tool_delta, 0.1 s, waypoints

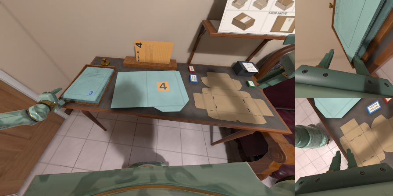R 458 284 276, -23 96 12, 45 0 89, 19. L -557 504 393, -12 39 91, -4 92 -40, 58. Base. Head -3 54. Camera 572, 0 81 58, 100 0 0

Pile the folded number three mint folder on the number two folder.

R500500500 L494510473494500502500 B500500501 E499499
